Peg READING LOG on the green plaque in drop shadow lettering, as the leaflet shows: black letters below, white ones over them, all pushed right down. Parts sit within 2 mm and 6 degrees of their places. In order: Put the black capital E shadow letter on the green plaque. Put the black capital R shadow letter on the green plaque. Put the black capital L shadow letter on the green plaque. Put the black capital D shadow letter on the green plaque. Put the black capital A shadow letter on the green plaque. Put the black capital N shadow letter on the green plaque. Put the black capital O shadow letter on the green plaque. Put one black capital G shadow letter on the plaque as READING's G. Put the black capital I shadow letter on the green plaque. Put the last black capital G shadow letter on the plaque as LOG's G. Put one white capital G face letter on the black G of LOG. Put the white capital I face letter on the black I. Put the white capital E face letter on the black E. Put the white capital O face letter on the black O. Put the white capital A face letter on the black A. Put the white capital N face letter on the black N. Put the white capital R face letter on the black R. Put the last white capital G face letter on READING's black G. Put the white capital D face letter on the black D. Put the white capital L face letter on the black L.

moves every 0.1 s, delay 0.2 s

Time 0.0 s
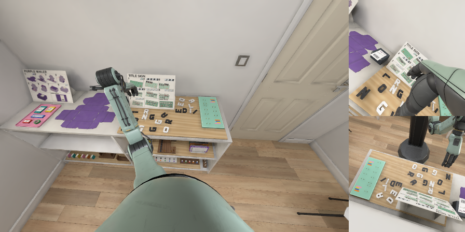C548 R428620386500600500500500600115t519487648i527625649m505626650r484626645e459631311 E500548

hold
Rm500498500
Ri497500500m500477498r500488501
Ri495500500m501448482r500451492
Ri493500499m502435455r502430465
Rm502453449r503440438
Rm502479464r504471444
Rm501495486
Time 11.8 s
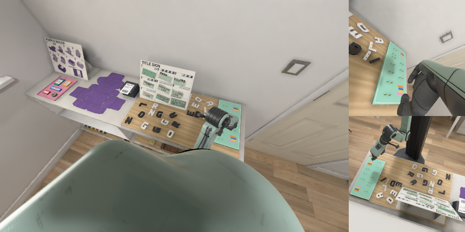C558 R568659326520596481570500572022t522528628i522585630m508552590r486548580e514664257 E541558

R470516537505490505500t500499501i500502501m500500501
R470516537505490506500t500496501
R470516537505490506500
R470516537505490506500
R471516537504490506500
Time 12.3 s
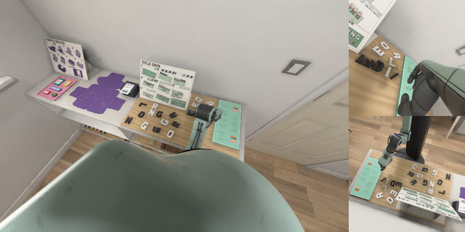C558 R553667345514598489557501582020t522529629i523584631m508552590r487548579e512663259 E541558

R471516537504490506500
R471517537504491506500
R472519535504491506500
R476522530504492506500
R482523523503494504500
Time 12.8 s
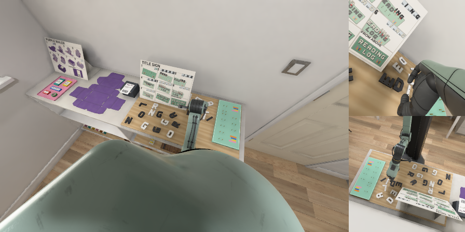C558 R535678367504600497540501592021t522528629i523585631m508552590r487548579e511662265 E541558

R491521512502497502500
R498516503
R500509499
hold
hold
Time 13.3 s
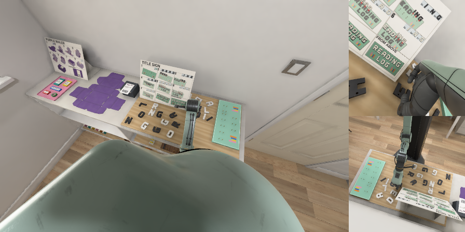C558 R530688373500600500535500594021t522528629i523585631m508552590r487548579e510662265 E541558

hold
hold
R503510500500499500500
R504520499
R502518499
R500511500
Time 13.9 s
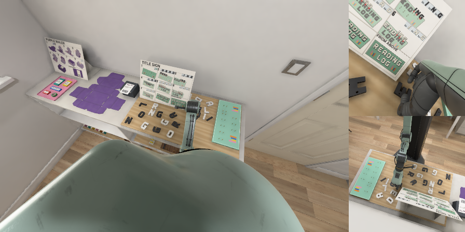C558 R531692373500600500534500594021t522528629i523585631m508552590r487548579e510663263 E541558

R500507500
R500505500
hold
hold
R500503500
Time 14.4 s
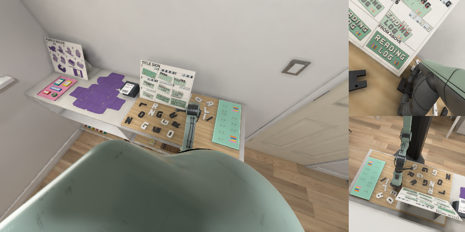C558 R531696373500600500534500594021t522528629i523584630m508552590r487548579e510663262 E541558

R500505500i499501500
Ri499501501
hold
hold
R500499499i499502502
R500495499
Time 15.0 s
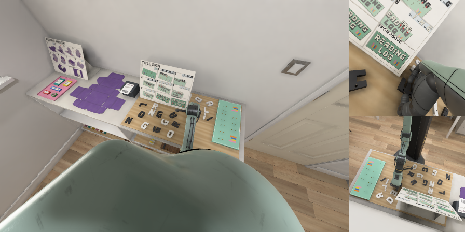C558 R531696374500600501534499594021t522528628i523584630m508552590r487548579e510663262 E541558

R501495500
hold
R500499500i500499499
hold
hold
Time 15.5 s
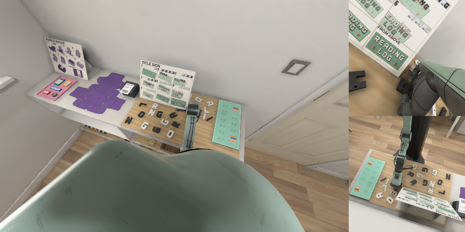C558 R531694373500600500534500594021t522528629i522585630m508552590r487548579e510663262 E541558

Rt500504500i500496500
Rt500507500i501493500
Rt500510500i501490500
Rt500500499i500499499m500500499
Rt501502498i501497498m500500497r499500498
Rt501505497i501494496m500500496r500500496
R500498500t500507497i501493497m500500496
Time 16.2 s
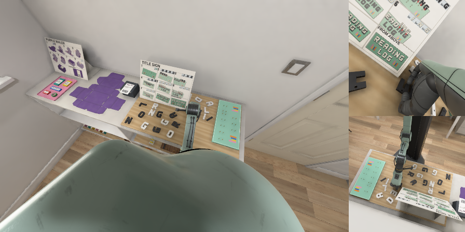C558 R531694373500600500534500594014t522532629i523580631m508552589r487548579e510663263 E541558

R500494500t500509497i501492497m500500496r500500496
R501486500i501491497m500500496r500500497
R502477499m500500496r500500497
R511473492m500500496r500501497
R526477481
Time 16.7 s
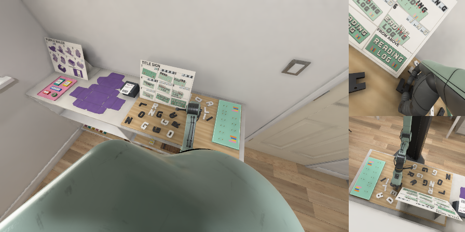C558 R532688373500600500534500594014t522533629i523580630m508552582r487548573e511662264 E541558

R537484473500499501500m500500496r500501497
R541492469
R542498469m500501497r500501497
R542500470
R541500469499500499500
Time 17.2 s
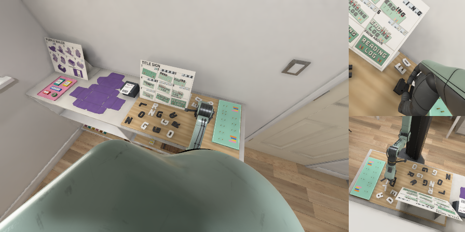C558 R548681361499600501533499594014t522533629i523580630m508552577r487550569e514663259 E541558

R541500469m500501499r499502499
R542501469
R542502469
R538504472499500500500
R531507477
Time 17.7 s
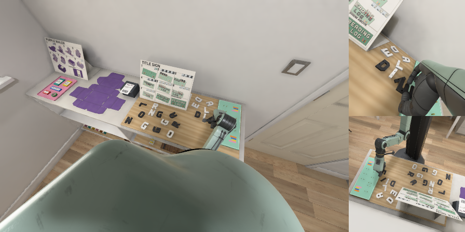C558 R571681343500600501533499594015t522533629i523580630m508554575r486552567e518664254 E541558

R521510485500500501500
R509511494
R502508499500500501500
R500504500
hold
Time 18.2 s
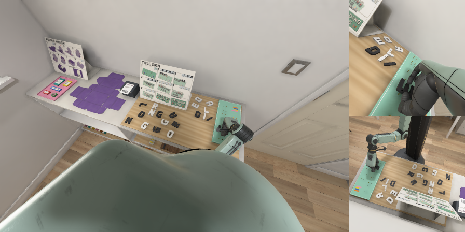C558 R583686335498600501532500595015t522533629i523580630m508554575r486552567e520664253 E541558

hold
hold
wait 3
R501501500
R502502500
R502502500
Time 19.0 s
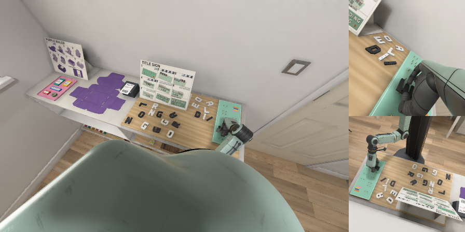C558 R583687335497600501532500595015t522533629i523580630m508554575r486552567e520664253 E541558

R502502500
R501503500
R500503500
R499502500
hold
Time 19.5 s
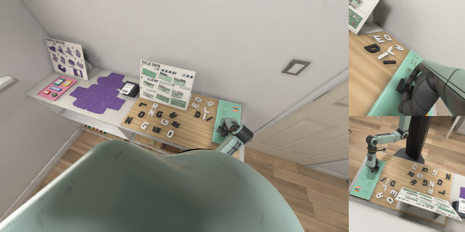C558 R584688335497600501532500595015t522533629i523580630m508554575r486552567e520664252 E541558

hold
hold
R500504500
R500507500499500500500
R500507500
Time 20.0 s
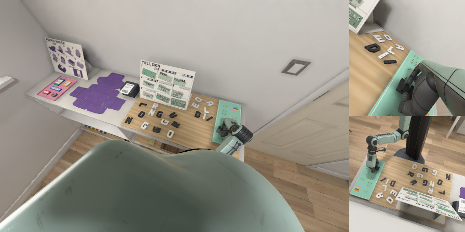C558 R584689335497600501532500595015t522533629i523580630m508554575r486552567e519664252 E541558

R500504501
R500502500
hold
hold
Rt500505498i501496498
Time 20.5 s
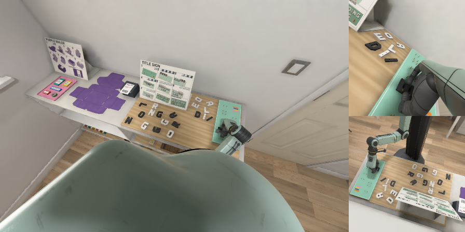C558 R584691335497600500532501595015t522533629i523579630m508554575r486552567e519664252 E541558

R500499500t500500501i500499500
R500498500t500499500i500501500
R500496500
R500492500500500499500t500498499i500502500
R498488500t500496500i499505500m500499506r500498505
R489483502500501500500t500493501i499507500m500499507r500499506
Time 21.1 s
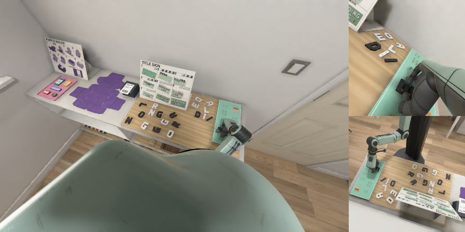C558 R584690335498600500532501595016t522532629i523580630m508554575r486552567e519664252 E541558

R478480504501502501500t500494500i499506500m500500507r501499506
R464486507501502502500m500500507r501499506
R453493509501502503500m500500506r500499505
R449497510502503504500m500499506r500498505
R448499509502503505500
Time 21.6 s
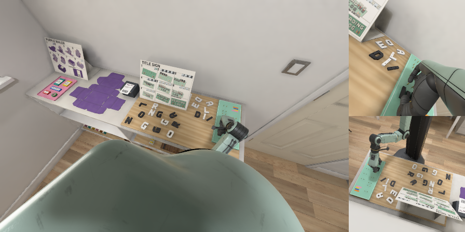C558 R569681338496600501536500593026t522525628i522588631m508553586r487550576e514664250 E541558

R448500509502503505500
R448500510502503505500r500500501
R449500510502502505500
R449501509502502506500
R448501509502503506500
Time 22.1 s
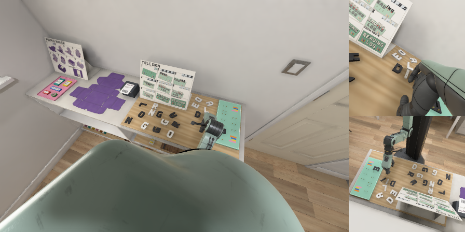C558 R542681343489599505541500591026t522524628i522588631m508552590r487548579e507665242 E541558

R448501509503503505500
R449501510503503505500
R450503509502502505500
R457509508502502504500
R466515506502502504500
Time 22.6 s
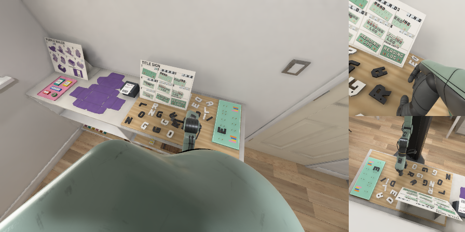C558 R510682349480598510546500589026t522524628i522588631m508552590r486549580e506665237 E541558

R481517503
R495515501
R501509500
hold
hold
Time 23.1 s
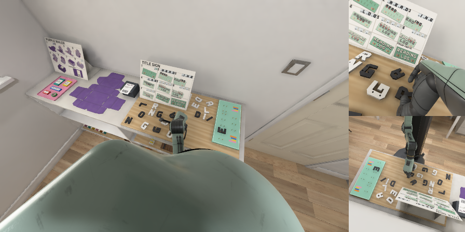C558 R501689351478597512548500588026t522524628i522588631m508552590r486549580e507665234 E541558

hold
hold
R500508499
R500515498500501500500
R500513499
R500508500
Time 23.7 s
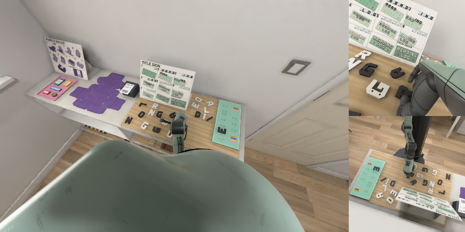C558 R501692350477597512548500588026t522524628i522588631m508552590r486549580e507665232 E541558

hold
hold
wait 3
R500501500t500503500i501496500
Rt500507500i501493500
Rt500510500
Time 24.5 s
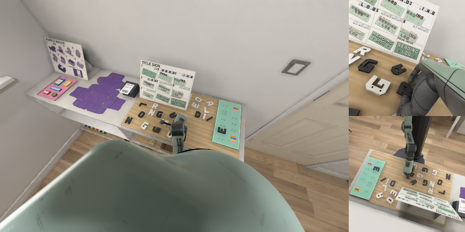C558 R501695350477597513549500587026t522525628i522587631m508552590r486549580e507665232 E541558

Rt500509500i500495500
Rt500498499i500498499
Rt500501498i501494497m500500497r500500498
Rt501504497i502491496m500500496r500500496
Rt501507498
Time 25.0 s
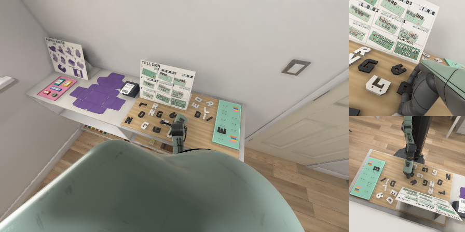C558 R501695350477597513549500587019t522529629i523583631m508552590r486549580e507665232 E541558

Rt500506498i501493498m500500496r500500496
Rt500503499i500496499m500500496r500500497
R500499500t500502499i500497499m500500496r500500497
R500495500m500500496r500501497
R501487500m500500496r500501497
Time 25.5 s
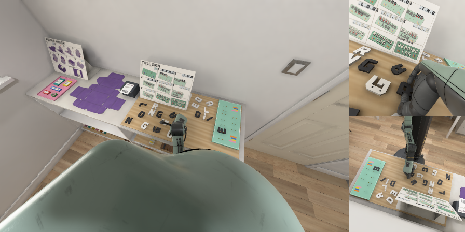C558 R501695350477597513549500587019t523529629i523582631m508552583r487549574e507665232 E541558

R502478499r500501497
R511474496m500501497r500501497
R526476491500498500500i501496499
R538482487500497500500t500503498i501495498r500501498
R543490486500497500500t500504498i501494498m500501499r500501499
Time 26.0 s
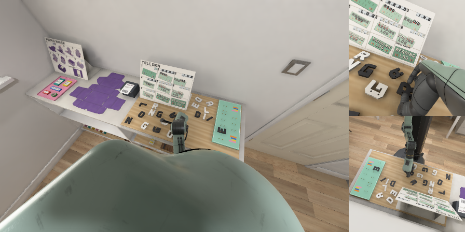C558 R505685349477597513548500588019t523529629i523582631m508553578r486550569e506665233 E541558

R544496485499497500500t500505497i501493497
R544500485499498500500t500506497i501492497
R544500485500498499500i501491497
R544500485500497499500
R544500485500497499500
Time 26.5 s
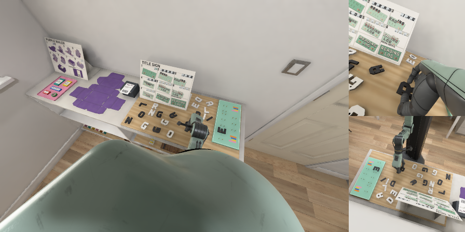C558 R528681340476596511543500590020t523529629i523582631m508554576r486551568e503665234 E541558

R545501485499497500500
R545501485499497500500
R546500485499498499500
R546500484499498499500
R546501484499497499500
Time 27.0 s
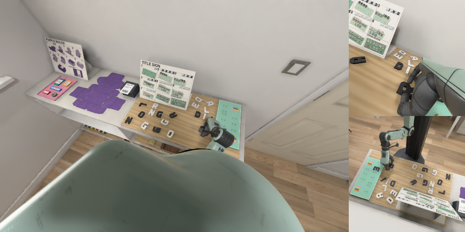C558 R553681331475596510538500593020t523529629i523582631m508554576r486551568e507665242 E541558

R544503485499497500500
R536507488499498500500
R526509491500498499500
R513510495
R503509499
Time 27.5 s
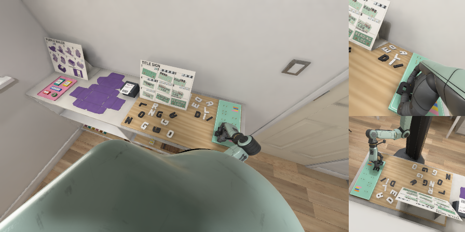C558 R576683324475596509533500594020t523529629i523582631m508554576r486551568e518664248 E541558

R499505501t499506498m500500499r500501499
Rt499503499i501494498
Rt499501499i501496499
R500500499i501496498m500500501r500500501
Rr500499501
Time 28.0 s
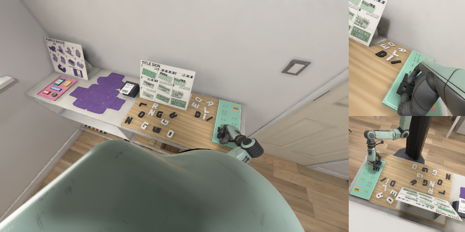C558 R578686323475597509532500595020t522529629i523582631m508554576r486552567e518664248 E541558

R500500500
hold
hold
R501501500500501501500
hold
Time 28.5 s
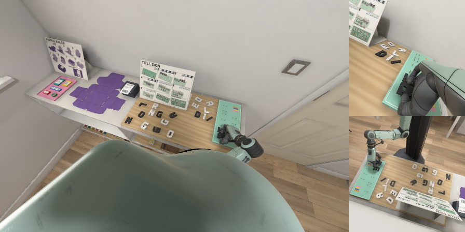C558 R578686323475597509532500595020t522529629i523582630m508554577r486551568e518664248 E541558

R501502501500501501500
R501503501
R500503501
R500503500
hold
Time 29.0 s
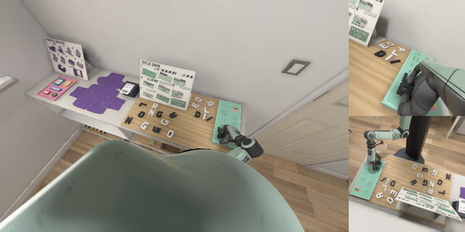C558 R578688323474596509534500594020t522529629i523582630m508554577r486551568e518664248 E541558

hold
hold
R500504500
R500508500500500501500
R500507500500500502500
R500504500
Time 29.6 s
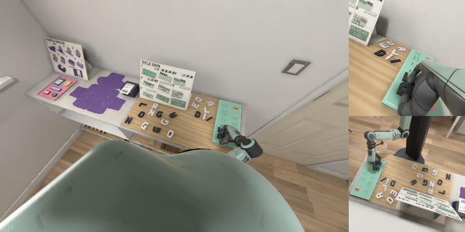C558 R578689323474596509534500594020t522529629i523582630m508554577r486551568e518664248 E541558

R500502500
hold
hold
Ri500498499
R500499500t500501500i500499500
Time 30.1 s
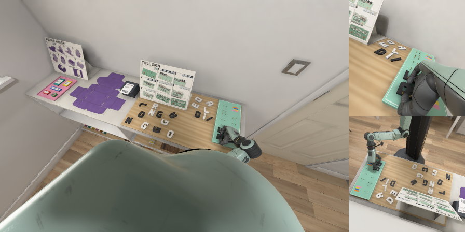C558 R578691323472596509534501594020t522529629i523582630m508554577r486551568e518664248 E541558

R500498500t500499500i500501500
R500496500
R500492500t500498500i500501500
R499488501t500496500i499504500m500499505r500498504
R491483506499497500500t499493502i499508501m500500507r500499506
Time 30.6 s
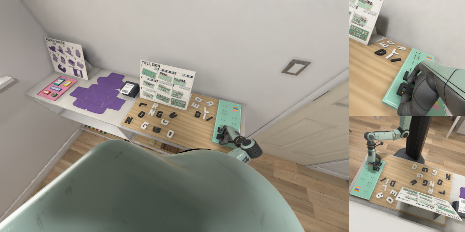C558 R578689323473596509534501594022t522528629i523583630m508554577r486551568e518664248 E541558

R479481511499493499500t497492506i498510506m500500507r500499506
R467485518500490498500t497495505i498507506m500500507r500499507
R456492523500487498500m500499505
R452497525499485498500t499499501m500499504r500499504
R452499526500485498500t500499501m500499502
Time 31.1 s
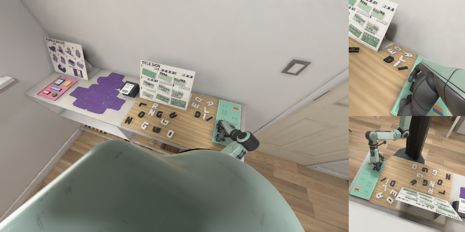C558 R564681331475597504520501598035t519519634i521594636m508553587r487549577e517664250 E541558

R452500526501485498500t501500501r500500501
R451500525501485498500m500500501r500500501
R451500525501485498500t501500500
R451500526501485498500
R452500526501485498500
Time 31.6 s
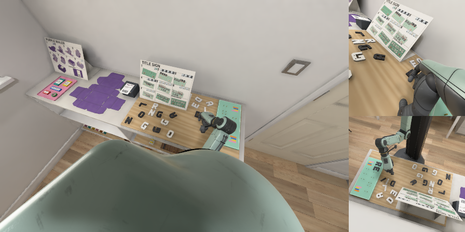C558 R538681344480598497491501600035t520519635i520594637m508553589r487548580e514664253 E541558

R452500526501485498500
R451500525502485499500
R451499525502485499500
R452500525502485498500
R452500526502485498500
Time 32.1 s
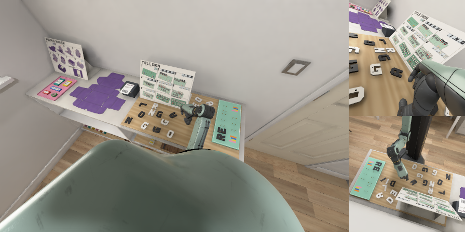C558 R511681358486599493463502593035t521519635i520594637m508553589r487548580e513663262 E541558

R452500526502485499500
R451500525503485499500
R451500525503485499500
R451500525502486499500
R452500526503486499500
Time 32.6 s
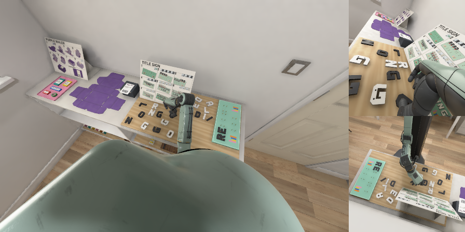C558 R484681372493599493437501578035t520519635i520594637m508553589r487548580e508659277 E541558

R452500525503485499500
R452499525503485499500
R452499525503485499500
R451500525503485500500
R452502525504486500500
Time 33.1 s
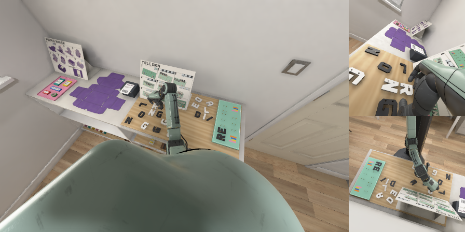C558 R455681387499600495416501555035t520519635i520594637m508553589r487548580e499650295 E541558

R456507524504487500500
R460512521503488500500
R472518515503491500500
R487525508
R497523503501499501500
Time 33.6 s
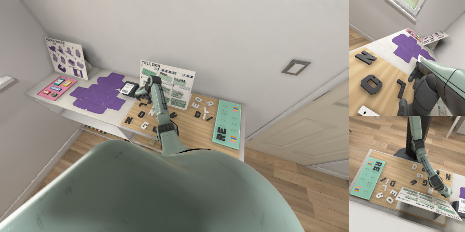C558 R435688398501600499407501536035t520519635i520594637m508553589r487548580e488637309 E541558

R501514501
R502506500
R501503500
hold
hold
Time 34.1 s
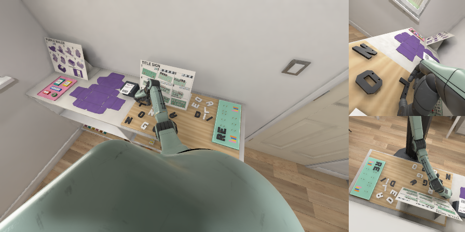C558 R435694398500600500406500535035t520519635i520594637m508553589r487548580e488636310 E541558

hold
R500501500t501503496i501498496
R500502500t501505494i501495494
Rt501505494
Rt501503498i500500499
R500497500t500501503i500498501m500500499r500500499
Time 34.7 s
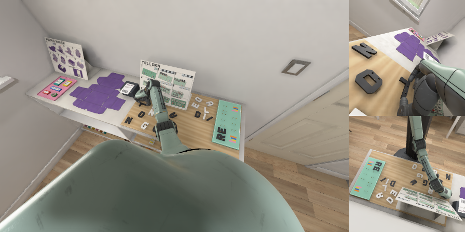C558 R435694399500600500406500535029t522523630i522590631m508553589r487548580e488636310 E541558

R500491499t499502503i500496501m500500496r500500497
R502480499500501500500t500503500i501494498r500500496
R506472498500503500500t500505498m500500496
R517475494500509500500m500500496r500500497
R528483489500514499500t501507498i501495498m500500496r500500497
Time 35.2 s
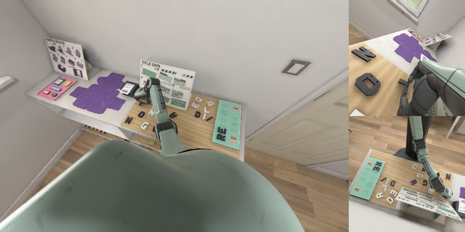C558 R436686398500600500407500537030t521522632i522589632m508553585r487549576e488637309 E541558

R534491487500517500500t500507498i501494498m500500496r500500497
R535496487499518500500t500508498i501493498m500500496r500501497
R535500487499519500500t500509498i501492498r500501497
R535501488499519499500m500501497r500501497
R535502487499518499500
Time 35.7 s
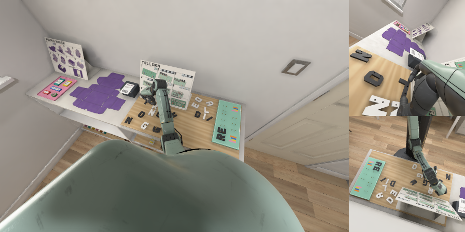C558 R455681391499600500426499568029t521522632i522589631m508553579r487550571e496649295 E541558

R536501487500518499500t501509497m500501498r500501498
R536501487500519499500
R535501487499519500500
R535501487499518500500i501491497m500500499r500501498
R535501487500518499500
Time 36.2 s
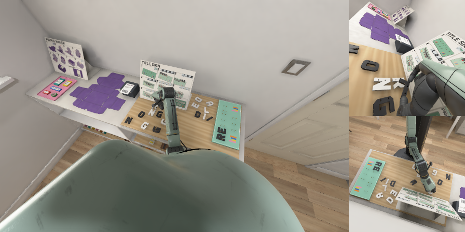C558 R472681384499600500452499587030t522523631i522590632m508554577r486551569e502657281 E541558

R535501488500519499500
R536500488499519499500
R536501487499518499500
R535501487500518499500
R535501488500519499500
